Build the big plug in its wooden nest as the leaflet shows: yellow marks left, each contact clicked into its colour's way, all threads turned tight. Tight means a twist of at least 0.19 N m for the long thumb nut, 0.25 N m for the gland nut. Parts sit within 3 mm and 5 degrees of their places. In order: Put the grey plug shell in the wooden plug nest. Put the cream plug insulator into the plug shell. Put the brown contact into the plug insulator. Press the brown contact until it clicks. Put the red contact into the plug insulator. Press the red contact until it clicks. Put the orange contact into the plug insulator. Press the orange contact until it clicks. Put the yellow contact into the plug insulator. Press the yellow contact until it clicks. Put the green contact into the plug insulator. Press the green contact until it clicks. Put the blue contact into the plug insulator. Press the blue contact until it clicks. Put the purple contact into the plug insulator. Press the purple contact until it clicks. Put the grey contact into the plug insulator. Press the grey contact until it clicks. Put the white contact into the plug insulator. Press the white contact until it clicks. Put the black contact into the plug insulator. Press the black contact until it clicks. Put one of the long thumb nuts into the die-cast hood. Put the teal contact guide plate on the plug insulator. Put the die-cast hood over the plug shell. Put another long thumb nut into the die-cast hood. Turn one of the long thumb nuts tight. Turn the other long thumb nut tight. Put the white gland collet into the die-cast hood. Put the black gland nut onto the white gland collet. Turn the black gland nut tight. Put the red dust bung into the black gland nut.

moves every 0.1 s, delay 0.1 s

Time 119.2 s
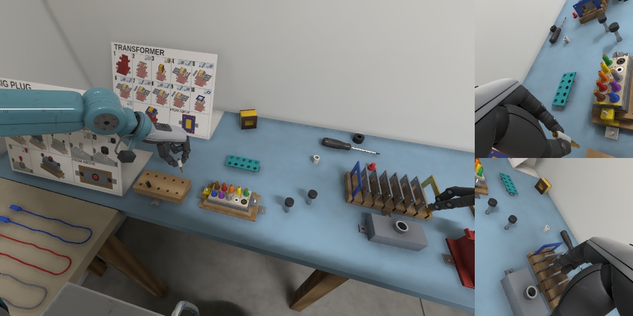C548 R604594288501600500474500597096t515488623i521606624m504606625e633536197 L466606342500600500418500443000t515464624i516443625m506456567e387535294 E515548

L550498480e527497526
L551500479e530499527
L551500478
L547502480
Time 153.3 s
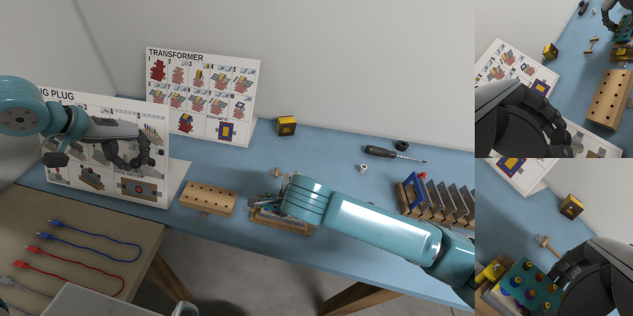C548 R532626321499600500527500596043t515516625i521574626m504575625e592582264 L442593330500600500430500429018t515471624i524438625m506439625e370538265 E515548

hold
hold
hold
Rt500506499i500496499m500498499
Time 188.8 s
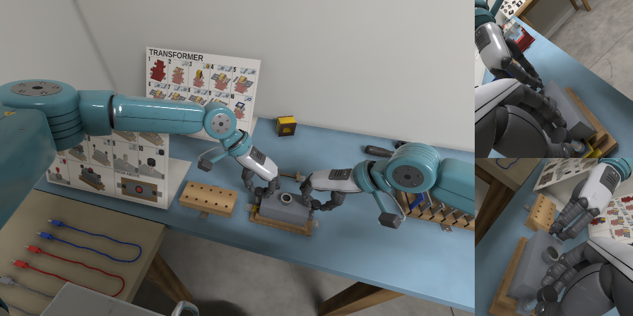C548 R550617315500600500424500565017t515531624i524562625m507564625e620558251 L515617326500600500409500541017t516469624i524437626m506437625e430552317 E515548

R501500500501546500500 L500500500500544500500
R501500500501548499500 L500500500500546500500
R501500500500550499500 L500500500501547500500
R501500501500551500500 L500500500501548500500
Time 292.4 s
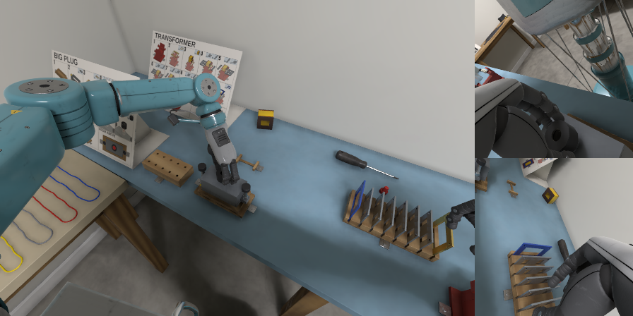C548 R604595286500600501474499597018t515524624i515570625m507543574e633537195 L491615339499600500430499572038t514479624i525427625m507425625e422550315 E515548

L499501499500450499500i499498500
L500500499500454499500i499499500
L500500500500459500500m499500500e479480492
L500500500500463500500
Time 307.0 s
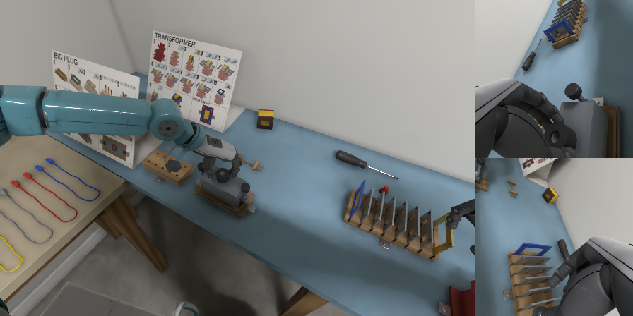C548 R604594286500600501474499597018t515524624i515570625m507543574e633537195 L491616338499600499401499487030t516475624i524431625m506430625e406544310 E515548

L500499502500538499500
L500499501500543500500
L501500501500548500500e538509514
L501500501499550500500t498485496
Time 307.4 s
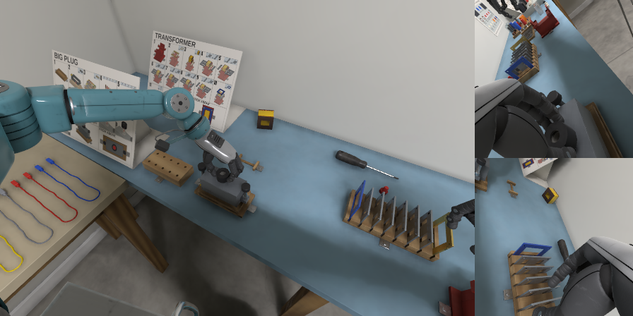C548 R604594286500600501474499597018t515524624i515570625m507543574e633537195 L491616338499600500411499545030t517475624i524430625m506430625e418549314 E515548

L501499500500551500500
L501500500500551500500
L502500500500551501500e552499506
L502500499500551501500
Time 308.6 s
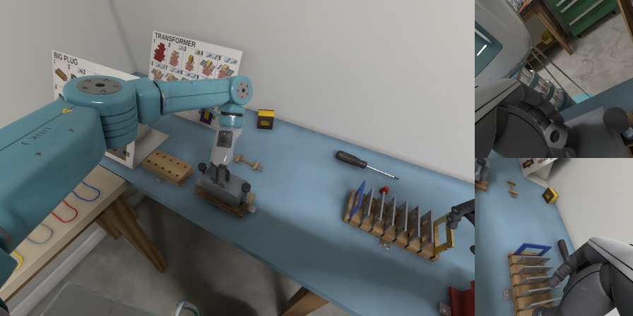C548 R604594286500600501474499597018t515524624i515570625m507543574e633537195 L491616339500600501515499599031t516476624i524430625m506429625e448550318 E515548

L501499499500460500500t500501500i500498500m500499500
L500500500500452500500t501502500i499498500m500498500
L499500500499450500500t501502500i499498500m500497500e452501495
L499500499499450500500t501502500i500498500m500497500
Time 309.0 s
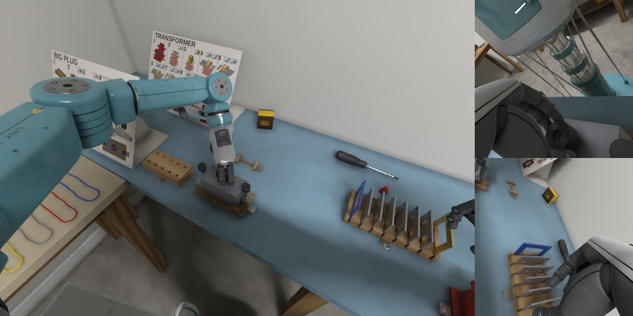C548 R604594286500600501474499597018t515524624i515570625m507543574e633537195 L491616339499600501452499588036t516478624i524428625m506427625e432550317 E515548

L499500499500450500500i500498500m500499500
L499500499500450500500t500502500i500499500e454494487
L499500500500451499500
L500500500500455499500t499502500e468486488
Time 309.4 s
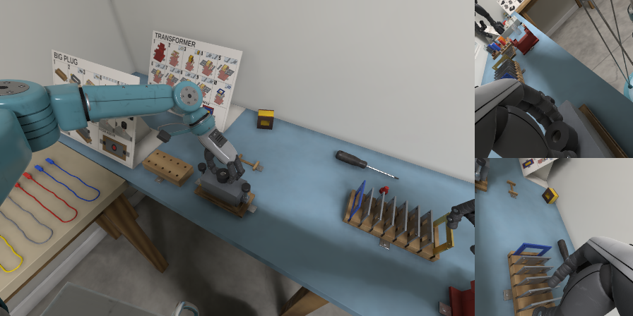C548 R604594286500600501474499597018t515524624i515570625m507543574e633537195 L491616339499600500406499533039t516480624i524426625m506426625e413547312 E515548

L500500499500460500500e479480492
L500500500500464500500m500499500
L500500499500467499500
L500500498500469499500e492497496
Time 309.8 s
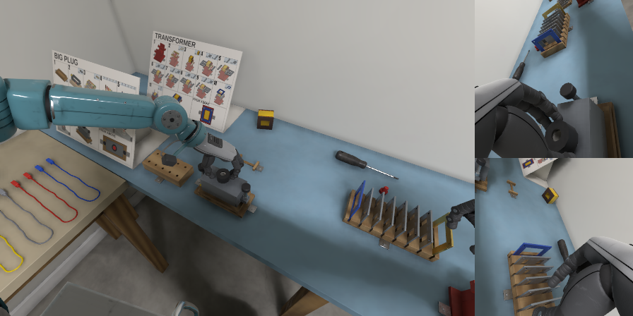C548 R604595286500600501474499597018t515524624i515570625m507543574e633537195 L491616338499600500402499479040t515481624i524426625m506425625e406540310 E515548

L501500499500469500500e491515494
L501501500500463500500e492532492
L500499501500457500500
L500499502501452500500
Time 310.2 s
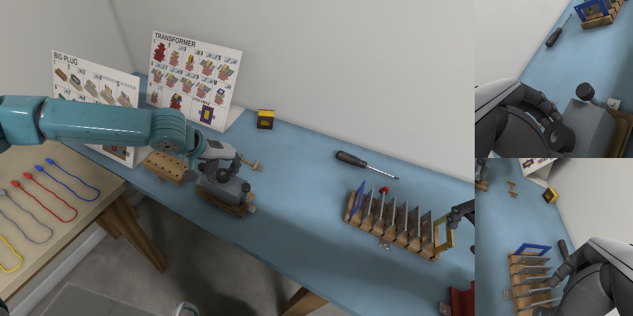C548 R604594286500600501474499597018t515524624i515570625m507543574e633537195 L491616337499600499426498432041t515481624i524426625m506425625e404549307 E515548

L501499502501450500500
L501500501501450499500
L501500501501451500500
L501500500500466500500
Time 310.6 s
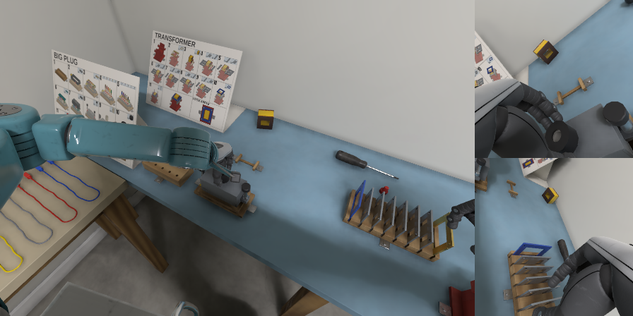C548 R604594286500600501474499597018t515524624i515570625m507543574e633537195 L491616338501600499490500400041t515481624i524426625m506425625e415558311 E515548

L500500500500486501500
hold
hold
Lt500498500m501501500
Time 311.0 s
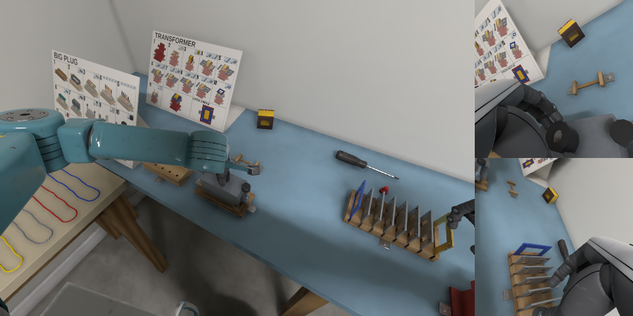C548 R604594286500600501474499597018t515524624i515570625m507543574e633537195 L491616338500600500503500400041t515481624i524426625m506425625e418559312 E515548

L501500500500501500500t500495500i500504500m501505500
hold
L500500500500501500500t500496500m500505500
L500500500500501500500t500501500i500504500m500502500
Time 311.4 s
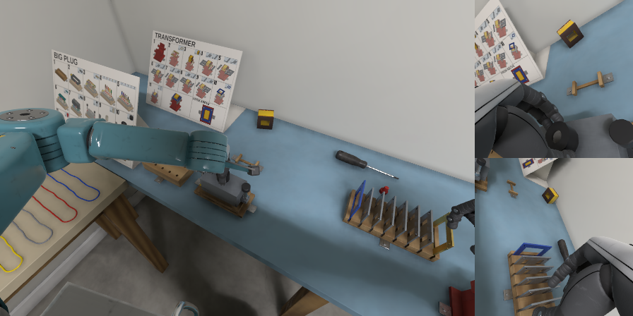C548 R604594286500600501474499597018t515524624i515570625m507543574e633537195 L491616338500600500502500400034t515478624i524429625m507429625e418559312 E515548

L500500500500505500500t500497499i500501500
L500501500500521500500t500490498i500503499m499504498e482490496
L500501499500539500500t501483496i499505498m499507497
L499500499500548500500t501483496i499506499m500508497
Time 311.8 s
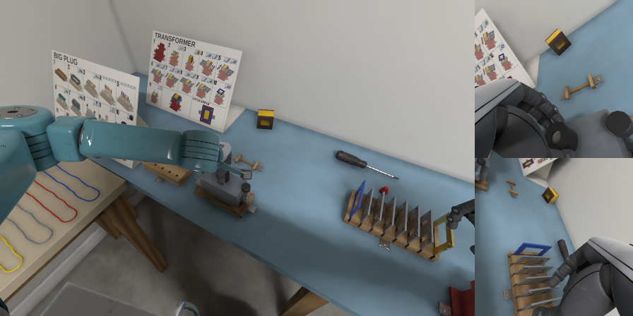C548 R604594286500600501474499597018t515524624i515570625m507543574e633537195 L491616338500600500472499404031t516476624i524430625m506430625e411556310 E515548

L499500500500550500500t500484496i499506499m500508498
L499500500499547500500t499486497i499507499e481479494
L499500500499543499500e492475500
L499500501499539499500
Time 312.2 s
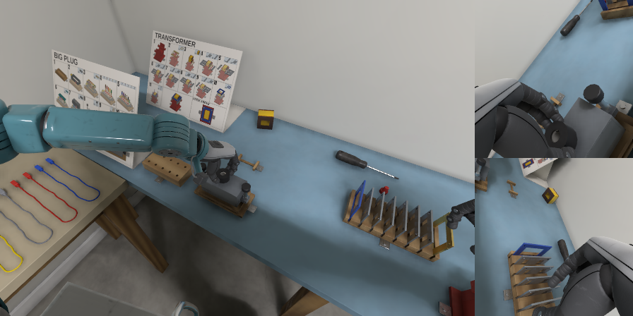C548 R604594286500600501474499597018t515524624i515570625m507543574e633537195 L491616338499600499417499444030t516475624i523430625m506429625e403547307 E515548

L499500501500535500500
L499500501500533500500
L500500501500535500500
L500500501500537500500e515508507
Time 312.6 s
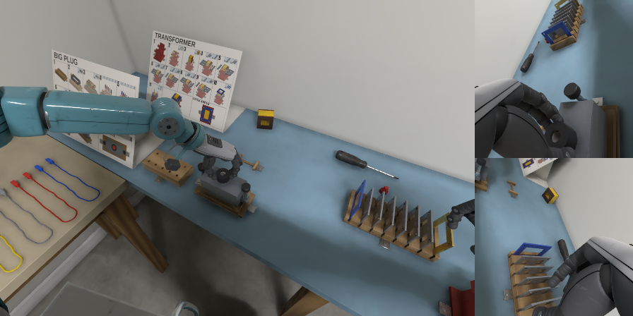C548 R604594286500600501474499597018t515524624i515570625m507543574e633537195 L491616338499600500400499491030t516475624i523430625m506429625e406545309 E515548

L500500501500539500500
L500500501500543500500
L501500501500548500500e537510514
L501500501499550500500
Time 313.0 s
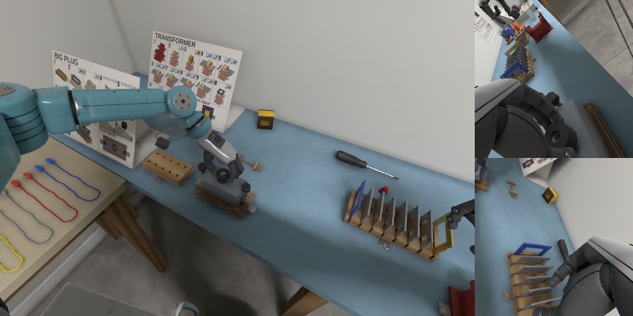C548 R604594286500600501474499597018t515524624i515570625m507543574e633537195 L491616339500600500414499551030t516475624i523430625m506429625e417549314 E515548

L501500500499551500500t498486496m500509497
L501500500500551501500e552501510
L501500500500551501500
L501500500500551501500
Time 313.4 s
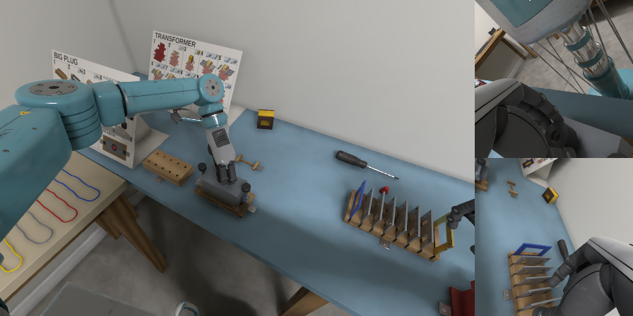C548 R604594286500600501474499597018t515524624i515570625m507543574e633537195 L491616339500600500472500596030t516475624i523430625m506429625e438551318 E515548

L501500500500548501500e544496501
L501499499500532501500
L501499499
hold
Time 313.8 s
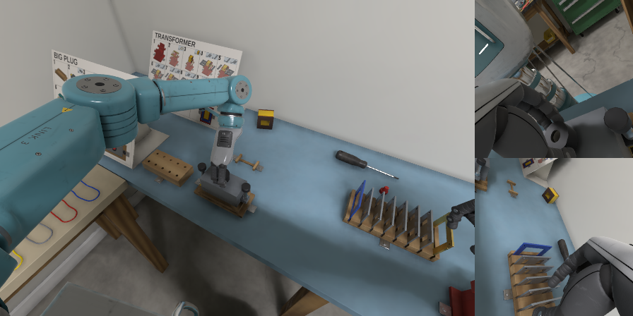C548 R604594286500600501474499597018t515524624i515570625m507543574e633537195 L491616339500600500518500598030t516475624i523430625m506430625e449549318 E515548

Lt497485496
Lt498488497i500505499m500507498
Lt499496499i500502499m500503499
L501500499500497500500t500501500i500499500m500499500
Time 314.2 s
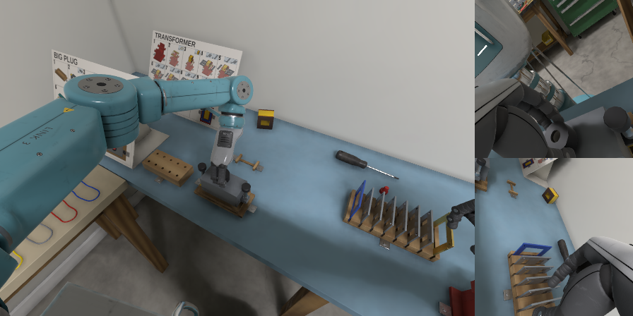C548 R604594286500600501474499597018t515524624i515570625m507543574e633537195 L491616338500600500517500599031t516476624i524430625m506429625e449549318 E515548

L501500500500480500500t500501500
L500500500500462500500t500501500i500498500m500498500
L499500500500452500500t500502500i500498500m500498500e456502499
L498500500500450500500i499498500m500497500
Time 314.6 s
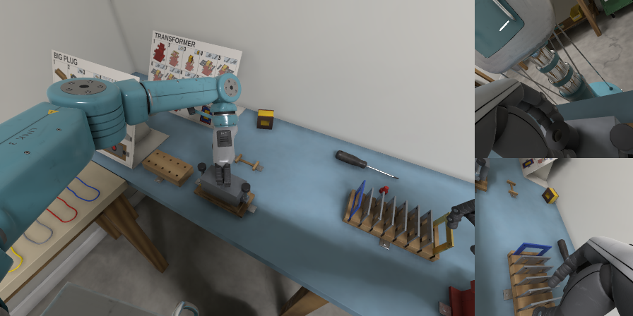C548 R604594286500600501474499597018t515524624i515570625m507543574e633537195 L491616339499600501471499596035t516478624i524428625m506427625e438550318 E515548

L499500500500450500500t501502500
L499500499500450500500t500502500i500499500e450495489
L499500499500450500500
L499500500500450499500i501499500
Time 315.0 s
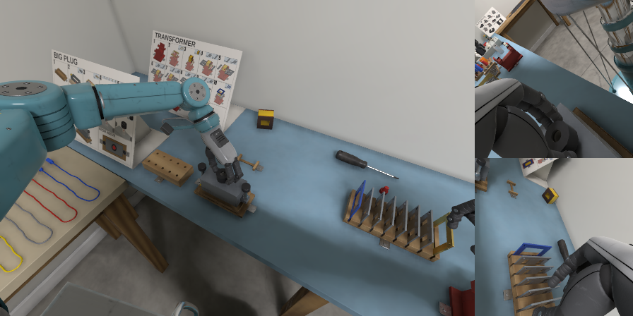C548 R604594286500600501474499597018t515524624i515570625m507543574e633537195 L491616338498600500414498551039t516480624i523426625m506425625e417549314 E515548

L500500500500454499500t499501500
L500500500500459499500e478480492
L500500499500462500500
L500500499500466500500
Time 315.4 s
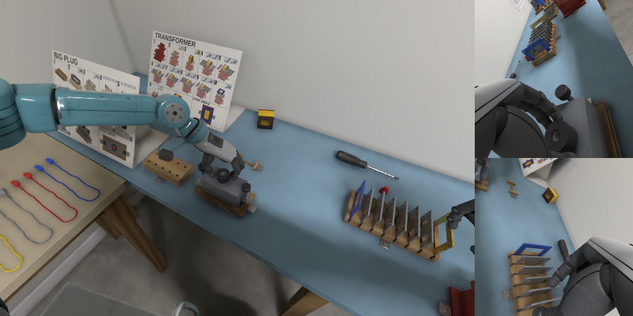C548 R604594286500600501474499597018t515524624i515570625m507543574e633537195 L491616339499600500400499490040t515481624i524426625m506425625e407542310 E515548

L500500498499468499500e492502495
L501500499499467499500e489521492
L500501500500462500500e492534491
L500500501501457500500
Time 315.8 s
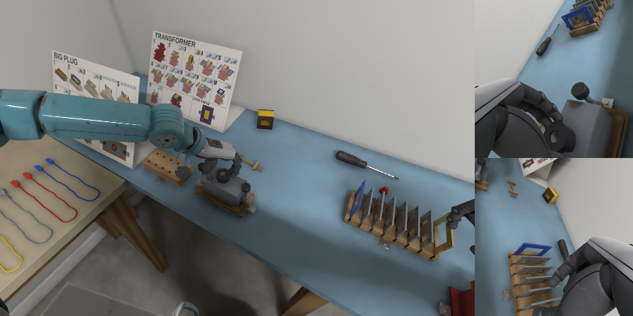C548 R604594286500600501474499597018t515524624i515570625m507543574e633537195 L491616337499600498417498444040t515481624i524426625m506425625e403548307 E515548

L500499502501452500500
L501499502501450500500
L501499501501450500500
L501500501501452500500
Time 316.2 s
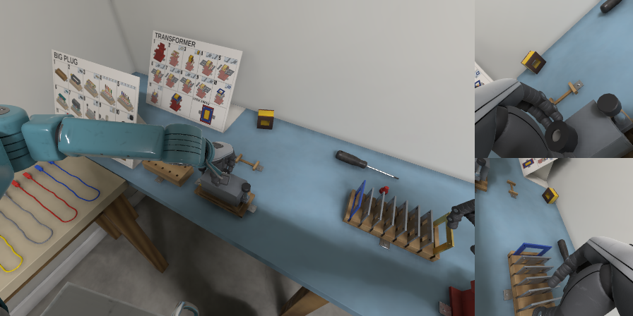C548 R604594286500600501474499597018t515524624i515570625m507543574e633537195 L491616338501600499474499403040t515481624i524426625m506425625e411557309 E515548

L500500500501468500500
L500500499500487501500
hold
hold
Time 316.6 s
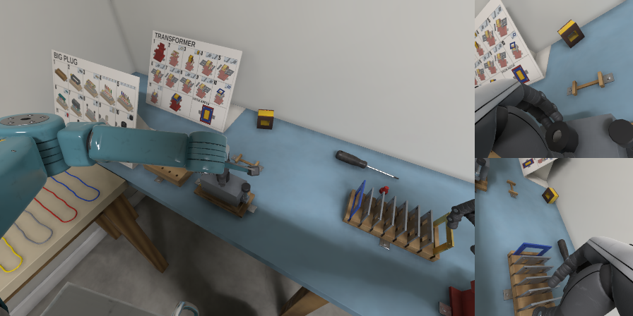C548 R604594286500600501474499597018t515524624i515570625m507543574e633537195 L491616338501600500503500400040t515481624i524426625m506425625e418561311 E515548

Lt500498500i500501500m500502500
L500501500500501500500t500495500i500504500m500505500
L500501500500502500500
Lt500496500i500504500m500505500
L500500500t499500500i500499500m500500499
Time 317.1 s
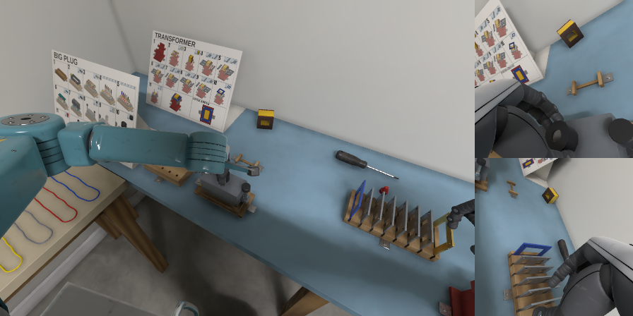C548 R604594286500600501474499597018t515524624i515570625m507543574e633537195 L491616338500600500502500400033t515477624i524428625m506429625e418561311 E515548

L500500500500504500500t500495499i499502500m500503499
L500500500500521500500t501489498i499505499m500505498e483489496
L500500500500540500500t501486497i499507499m500507498
L500500500500549500500t500490498i500504499m500505499
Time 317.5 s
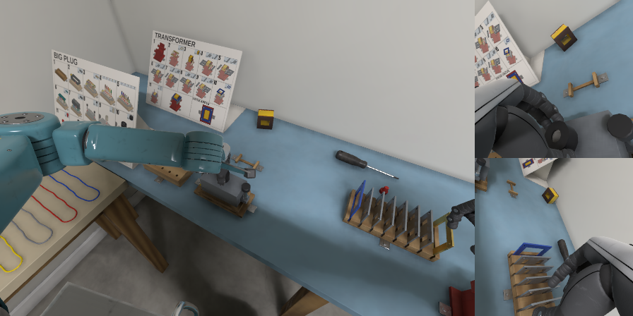C548 R604594286500600501474499597018t515524624i515570625m507543574e633537195 L491616338500600500481500402031t516476624i524429625m506430625e411557309 E515548

L500500500499549500500t500489497i500505499m500506498
L500500500499546500500t500487497i499506499m500507498e482479495
L500500499499543499500t500486497i499507499m500508498e493476501
L500500499500539499500
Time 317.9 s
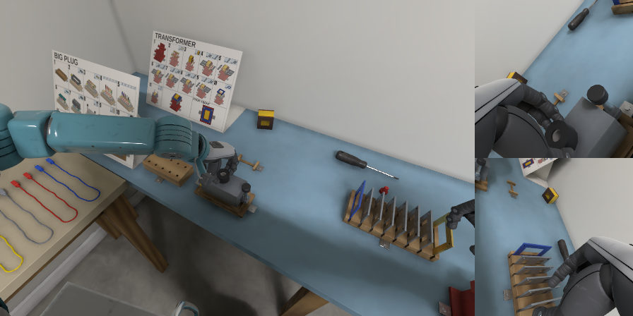C548 R604595286500600501474499597018t515524624i515570625m507543574e633537195 L491616338499600499422499437030t516475624i524429625m506430625e403549307 E515548

L500500500500536499500
L500500500500535500500
L500500500500536500500
L500500500500539500500e516506508
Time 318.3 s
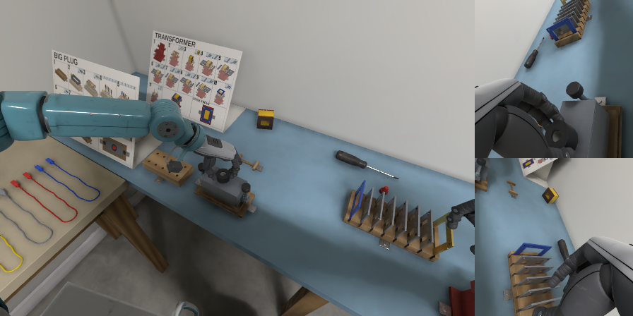C548 R604594286500600501474499597018t515524624i515570625m507543574e633537195 L491616338499600500401499486030t516475624i524429625m506430625e406546309 E515548

L500500500500541500500
L501500500500545500500
L501500500500549500500
L500500500500550500500e545505514
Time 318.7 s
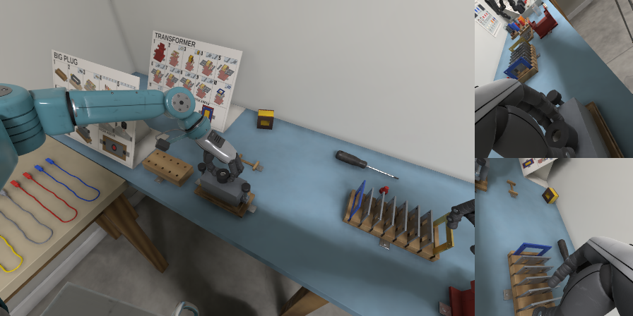C548 R604594286500600501474499597018t515524624i515570625m507543574e633537195 L491616339499600500412499547030t516475624i524429625m506430625e418551314 E515548

L500500499500550500500
L500500499500551500500
L500500500501551500500e550497507
L500500500501550501500
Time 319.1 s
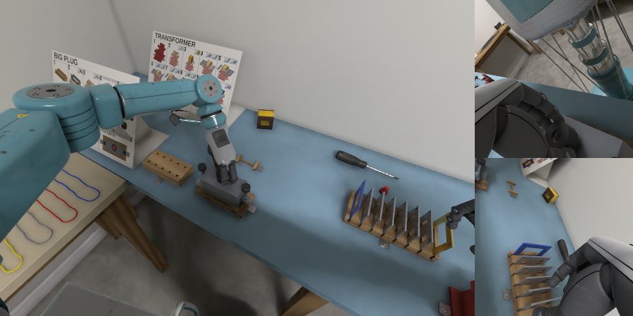C548 R604594286500600501474499597018t515524624i515570625m507543574e633537195 L491616338501600500467501594030t516475624i524430625m506430625e439551318 E515548

L500500500501545501500
L500500500500528501500
hold
hold
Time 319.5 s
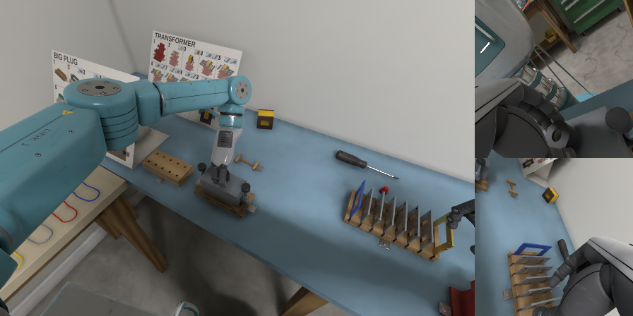C548 R604594286500600501474499597018t515524624i515570625m507543574e633537195 L491616338500600500518500598030t516475624i524430625m506430625e450551318 E515548

hold
L499500500501499500500t499490498i499504499m500505499
L499500500500495500500t500497500i500501500m500501500
L499500500500478500500t500501500i500499500m500499500
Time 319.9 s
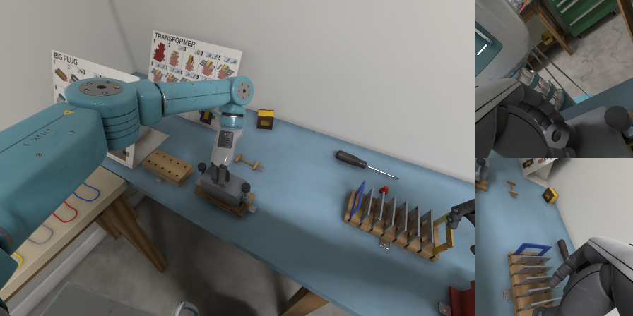C548 R604594286500600501474499597018t515524624i515570625m507543574e633537195 L491616338500600500515500599031t515476624i524430625m506430626e449551318 E515548

L500500500500460500500t501501500i500498500m500499500e468500501
L499500500500452500500t501502500i500498500m500498500
L499500500500450500500t501502500i500498500m500497500
L500500500500450500500t501503500i500497500m500496500e449500491
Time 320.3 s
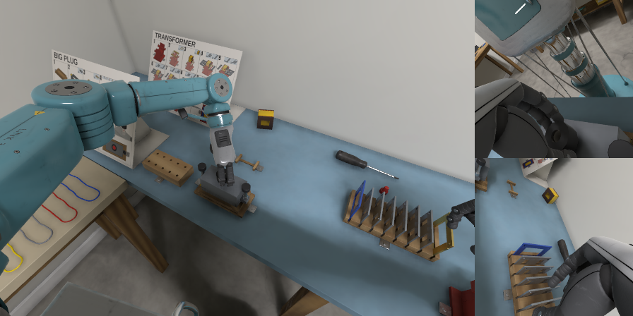C548 R604594286500600501474499597018t515524624i515570625m507543574e633537195 L491616338499600500453499588036t516478625i524427626m506427626e432551317 E515548

L500500500500450499500
L500500500500449499500t500502500m500499500e452494486
L500500500500450499500t499501500
L500499499500455499500
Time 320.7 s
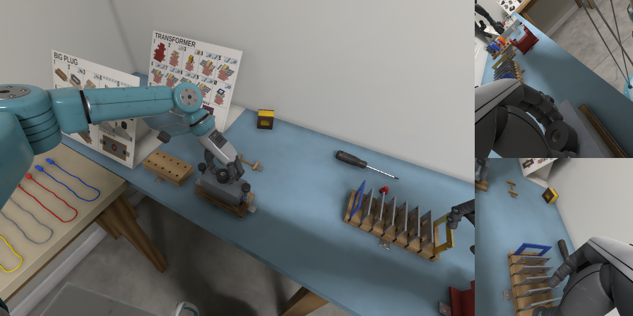C548 R604594286500600501474499597018t515524624i515570625m507543574e633537195 L491616339499600500405499533041t516481625i524425626m506425626e413549312 E515548

L500500499500459500500e478481492
L500500500500462500500
L500500499500465499500
L500500498500468499500e490504494
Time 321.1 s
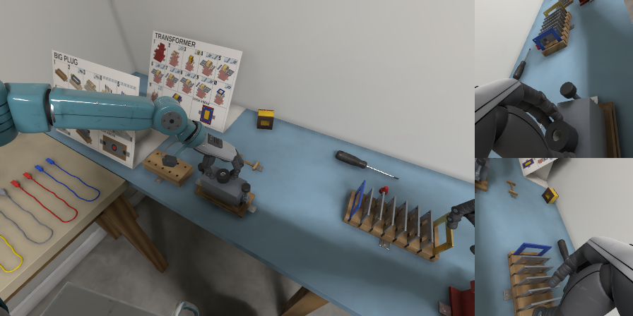C548 R604594286500600501474499597018t515524624i515570625m507543574e633537195 L491617338499600500403499477041t516481625i524425626m506425626e406542309 E515548

L501500499500466500500e489523491
L500500500500460500500e495534491
L500499502500455500500
L500499502501452500500
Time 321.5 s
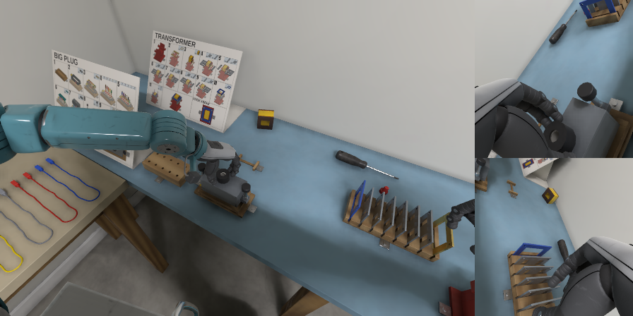C548 R604594286500600501474499597018t515524624i515570625m507543574e633537195 L491617338499600498430498428041t516481625i524425626m506425626e404553306 E515548

L501499502501450500500
L501500501501449500500
L501500500501454500500
L501500500501473500500
